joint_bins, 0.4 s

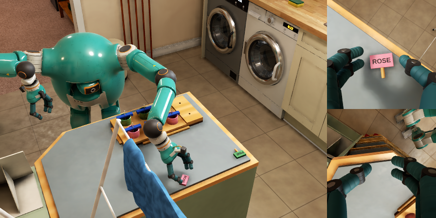R joints 139 79 -83 126 121 -87 -74, 379 -154 149, -6 6 -100, -86 50 9, 31, tips 0 -25 146, 12 24 147, -12 23 147. L joints 118 61 -88 56 -109 84 -12, 717 426 62, 22 48 -85, 82 -56 -10, 57, tips 0 38 145, 12 -36 146, -12 -37 147. Torso joints 340. Base. Camera 1636 279 1120, -78 6 -62, 9 100 -2

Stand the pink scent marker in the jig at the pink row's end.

128 128 128 128 128 128 128 65 128 128 128 128 128 128 128 128 128 121 127 127 129 126 123 134 116 128 128 128 128 128 128 128 128 128 128 128 128 128
